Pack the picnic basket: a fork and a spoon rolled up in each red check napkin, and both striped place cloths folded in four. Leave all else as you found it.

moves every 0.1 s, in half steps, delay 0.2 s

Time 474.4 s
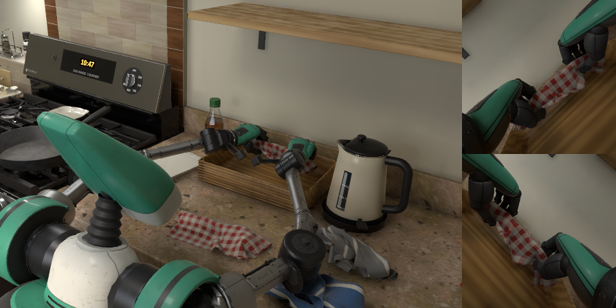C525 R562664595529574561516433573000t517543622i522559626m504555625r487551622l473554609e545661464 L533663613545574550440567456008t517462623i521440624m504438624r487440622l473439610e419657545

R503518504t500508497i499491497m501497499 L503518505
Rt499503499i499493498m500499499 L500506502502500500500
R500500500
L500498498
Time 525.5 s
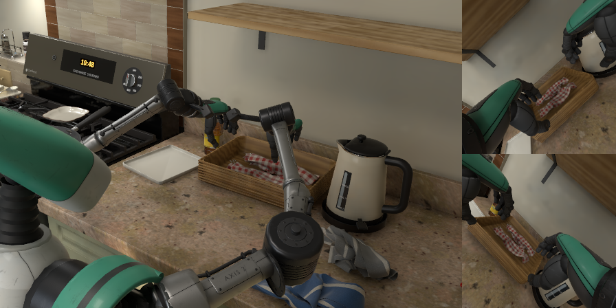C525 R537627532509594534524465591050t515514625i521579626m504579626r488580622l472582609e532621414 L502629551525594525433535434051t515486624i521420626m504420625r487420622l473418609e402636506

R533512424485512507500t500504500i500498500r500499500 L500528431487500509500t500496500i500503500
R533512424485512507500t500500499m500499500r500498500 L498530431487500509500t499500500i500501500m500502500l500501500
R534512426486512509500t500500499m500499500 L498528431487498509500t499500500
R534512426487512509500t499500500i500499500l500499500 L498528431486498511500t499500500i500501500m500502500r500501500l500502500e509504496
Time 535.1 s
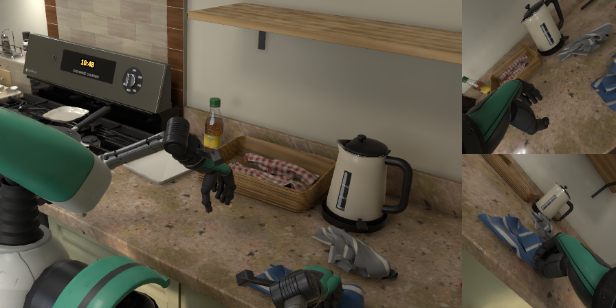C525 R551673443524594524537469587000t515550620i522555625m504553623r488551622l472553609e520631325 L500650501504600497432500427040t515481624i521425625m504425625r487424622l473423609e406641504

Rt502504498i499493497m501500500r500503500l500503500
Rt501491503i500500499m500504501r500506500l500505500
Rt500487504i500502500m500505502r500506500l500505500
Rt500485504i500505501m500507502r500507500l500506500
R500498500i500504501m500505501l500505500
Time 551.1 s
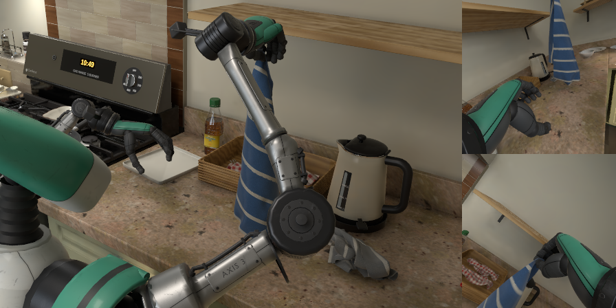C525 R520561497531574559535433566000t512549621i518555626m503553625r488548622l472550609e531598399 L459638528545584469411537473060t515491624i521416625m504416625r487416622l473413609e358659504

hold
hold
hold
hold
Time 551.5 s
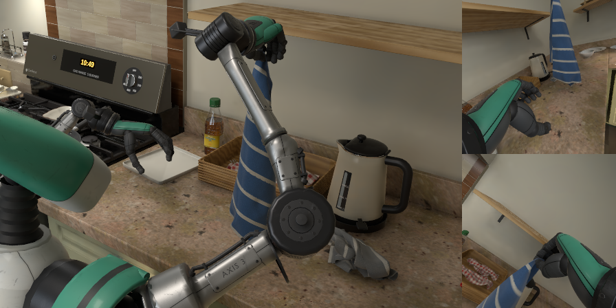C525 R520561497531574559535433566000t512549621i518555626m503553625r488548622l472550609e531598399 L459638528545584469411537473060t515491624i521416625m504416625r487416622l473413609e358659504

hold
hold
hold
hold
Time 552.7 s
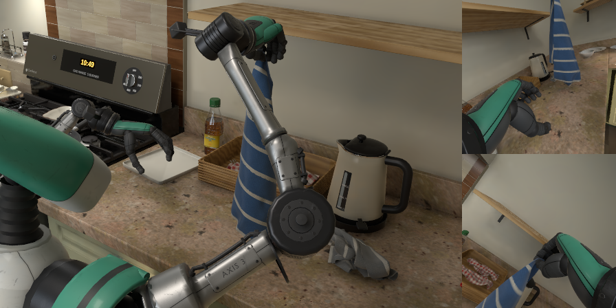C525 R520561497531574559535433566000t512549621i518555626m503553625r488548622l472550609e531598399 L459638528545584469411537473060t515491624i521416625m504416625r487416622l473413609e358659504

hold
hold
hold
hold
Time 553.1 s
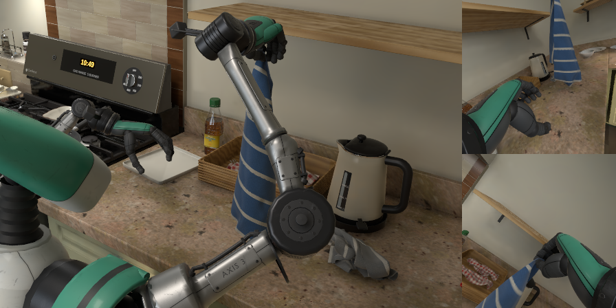C525 R520561497531574559535433566000t512549621i518555626m503553625r488548622l472550609e531598399 L459638528545584469411537473060t515491624i521416625m504416625r487416622l473413609e358659504

hold
hold
hold
hold
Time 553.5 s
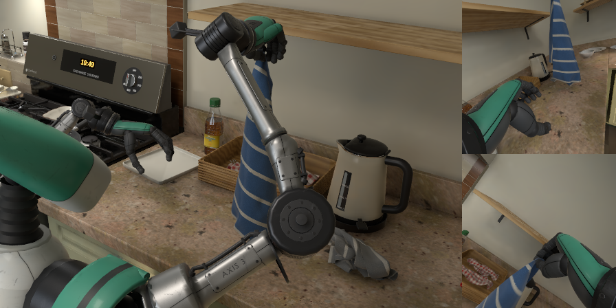C525 R520561497531574559535433566000t512549621i518555626m503553625r488548622l472550609e531598399 L459638528545584469411537473060t515491624i521416625m504416625r487416622l473413609e358659504

hold
hold
hold
hold
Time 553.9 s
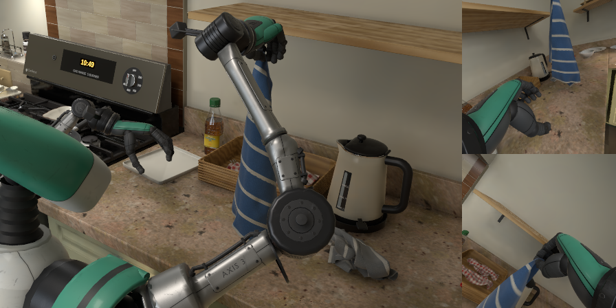C525 R520561497531574559535433566000t512549621i518555626m503553625r488548622l472550609e531598399 L459638528545584469411537473060t515491624i521416625m504416625r487416622l473413609e358659504

hold
hold
hold
hold
hold
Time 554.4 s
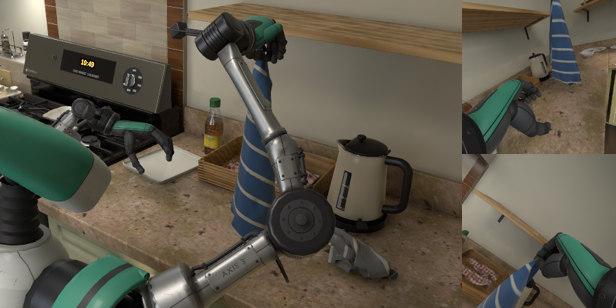C525 R520561497531574559535433566000t512549621i518555626m503553625r488548622l472550609e531598399 L459638528545584469411537473060t515491624i521416625m504416625r487416622l473413609e358659504

hold
hold
hold
hold
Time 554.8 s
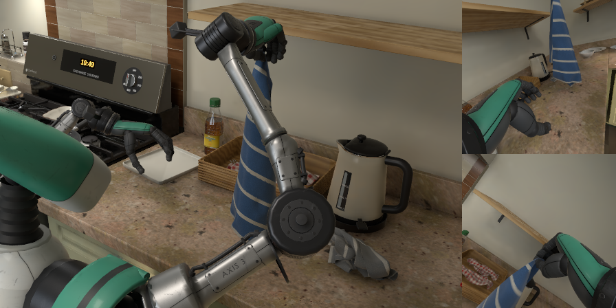C525 R520561497531574559535433566000t512549621i518555626m503553625r488548622l472550609e531598399 L459638528545584469411537473060t515491624i521416625m504416625r487416622l473413609e358659504

hold
hold
hold
hold
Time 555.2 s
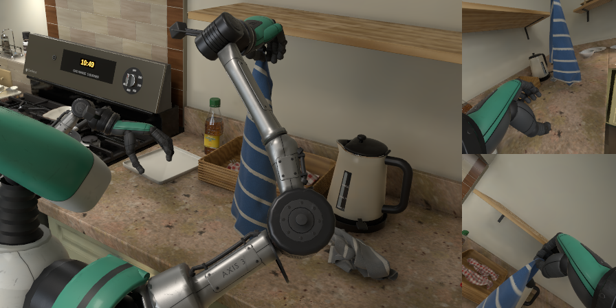C525 R520561497531574559535433566000t512549621i518555626m503553625r488548622l472550609e531598399 L459638528545584469411537473060t515491624i521416625m504416625r487416622l473413609e358659504

hold
hold
hold
hold
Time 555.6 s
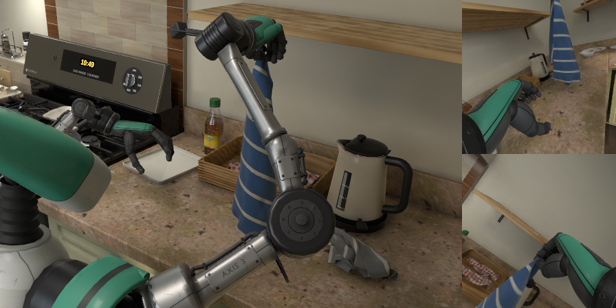C525 R520561497531574559535433566000t512549621i518555626m503553625r488548622l472550609e531598399 L459638528545584469411537473060t515491624i521416625m504416625r487416622l473413609e358659504

L502500500498500500500
R497498496500498500500 L504500501494498499500
R497498495 L510500500487494499500
R496498491500496500500 L514502497481490498500
R494498489500494500500 L520504496477488499500
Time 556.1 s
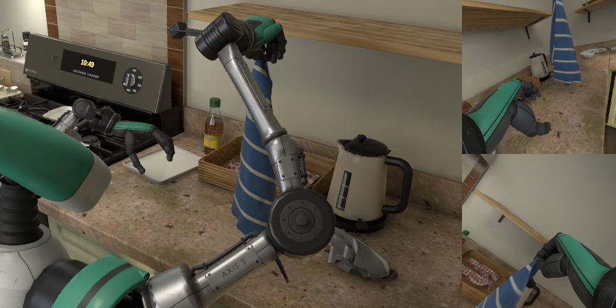C525 R519561497531574559535433566000t512549621i518555626m503553625r488548622l472550609e531598398 L460638528545583467412537470060t515491624i521416625m504416625r487416622l473413609e359659504

R494496489500494500500 L522504498473488497500
R494496489500494500500 L522504498471486498500
R493496487500494500500 L522504498471486498500
R493498487500494500500 L524504497471486498500
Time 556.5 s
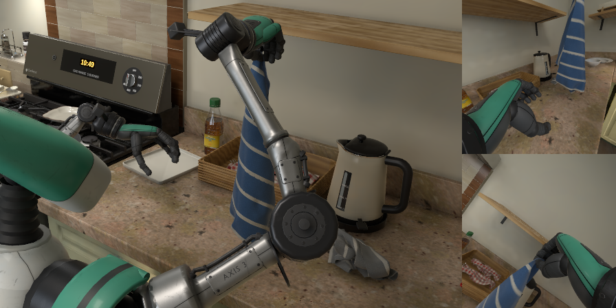C525 R518560495529574560532433567000t512549621i518555626m503553625r488548622l472550609e531599397 L464638527550575457415531457060t515491624i521416625m504416625r487416622l473413609e360660504

R493496487500492500500 L524504497471486496500
R494496489500492500500 L522504498469486498500
R494496489500494500500 L522504496469486498500
R493498487500494500500 L522504496471484498500
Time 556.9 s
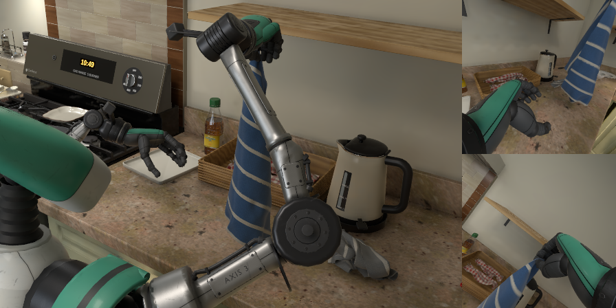C525 R516559492526574562529433568000t512549621i518555626m503553625r488548622l472550609e532600395 L470639526556564447421521443060t515491624i521416625m504416625r487416622l473413609e362663503

R493496487500494500500 L524506495471486498500
R491496487500494500500 L524504495473490497500
R491496487500494500500 L524504495475494497500
R493498487500492500500 L525506493477502497500
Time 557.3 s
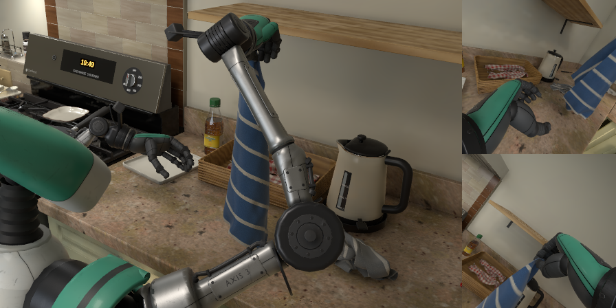C525 R515559490524574563526433569000t512549621i518555626m503553625r488548622l472550609e533600394 L475640525562550440427508432060t515491624i521416625m504416625r487416622l473413609e364665503

R493498485500492502500 L526508488480510494500
R492498483500492500500 L528508486484520493500
R490498484498492500500 L528508486487524495500
R490498484498490500500 L530508486489526494500
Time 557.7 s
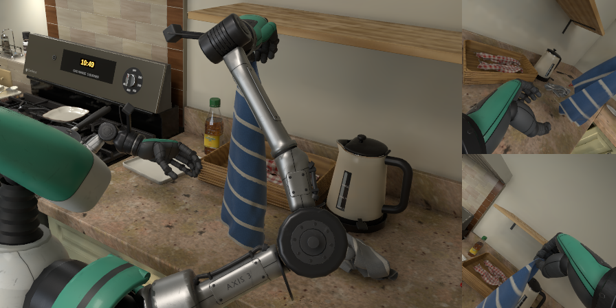C525 R513559487520574564523433570000t512549621i518555626m503553625r488548622l472550609e534601392 L480641523561538430425499434060t515491624i521416625m504416625r487416622l473413609e369667502

R490498482500490500500 L530508486488528492500
R490498482500492500500 L530508486488528492500
R490498484500492502500 L530508486488528492500
R490498484500492500500 L530510486488526492500
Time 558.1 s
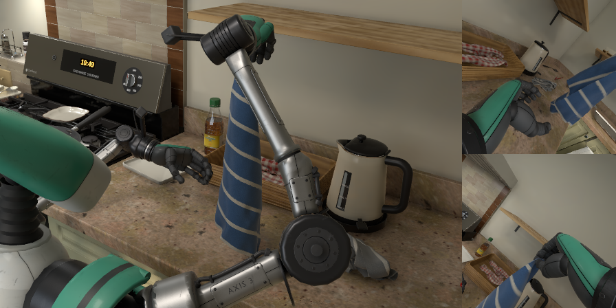C525 R511559483517574565518433572000t512549621i518555626m503553625r488548622l472550609e535602390 L486642519546528416413497451060t515491624i521416625m504416625r487416622l473413609e380668502

R490498484500492500500 L529508484488526492500
R491498486500492500500 L525506485491524494500
R491500487500492500500 L522504487491520496500
R494500491 L516504490493514497500
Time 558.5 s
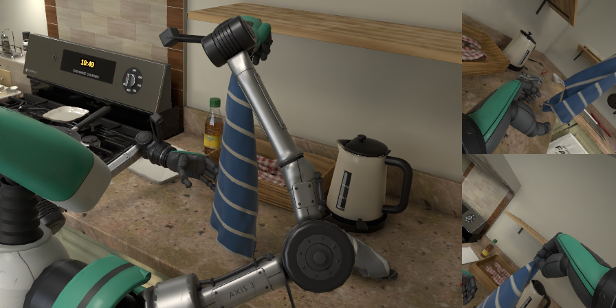C525 R509558480513574566514433573000t512549621i518555626m503553625r488548622l472550609e536603388 L492644515529518406405499470060t515491624i521416625m504416625r487416622l473413609e393666501

R497498495500496500500 L509504494498508498500
R497498496 L504500499500504498500
hold
hold
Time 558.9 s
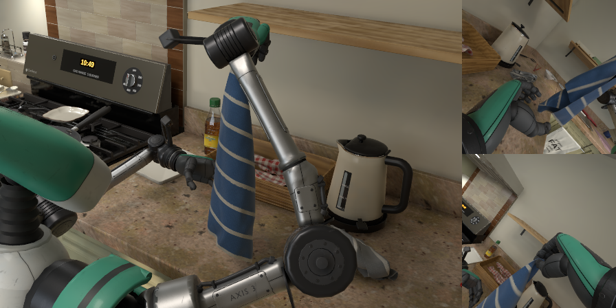C525 R508558479511574566512433573000t512549621i518555626m503553625r488548622l472550609e536604387 L494644513521514403402500479060t515491624i521416625m504416625r487416622l473413609e400663500

hold
hold
hold
hold
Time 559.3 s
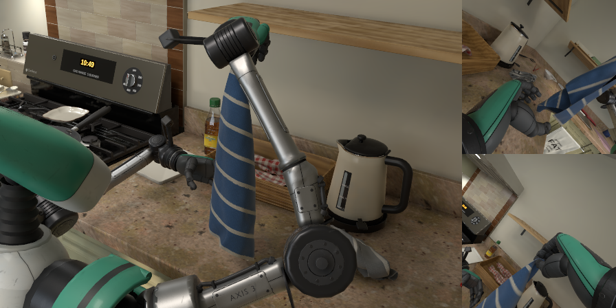C525 R508558478511574566511433573000t512549621i518555626m503553625r488548622l472550609e536604387 L494644514520514403402500479060t515491624i521416625m504416625r487416622l473413609e401662500

hold
hold
hold
hold
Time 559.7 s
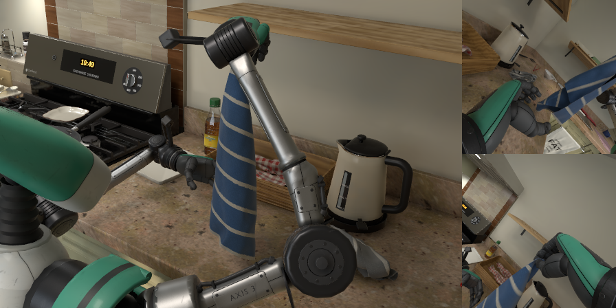C525 R508558478511574566511433573000t512549621i518555626m503553625r488548622l472550609e536604387 L494644514521514403402500479060t515491624i521416625m504416625r487416622l473413609e401662500

hold
hold
hold
hold
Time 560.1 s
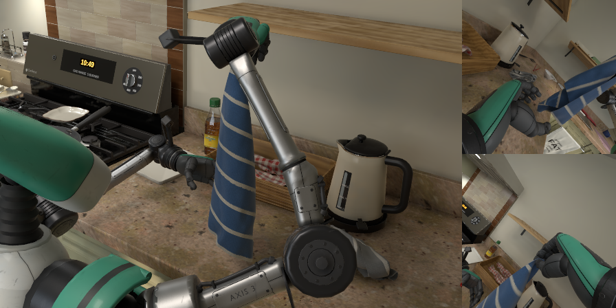C525 R508558478511574566511433573000t512549621i518555626m503553625r488548622l472550609e536604387 L494644514521514403402500479060t515491624i521416625m504416625r487416622l473413609e401662500

hold
hold
hold
hold
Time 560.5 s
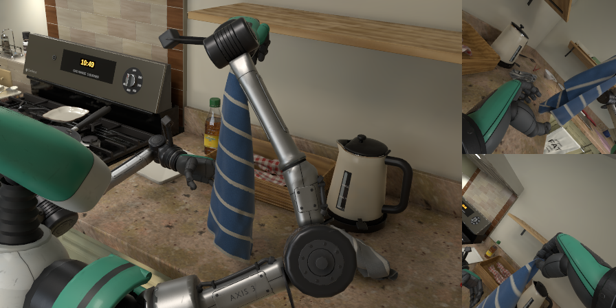C525 R508558478511574566511433573000t512549621i518555626m503553625r488548622l472550609e536604387 L494644514521514403402500479060t515491624i521416625m504416625r487416622l473413609e401662500

hold
hold
hold
hold
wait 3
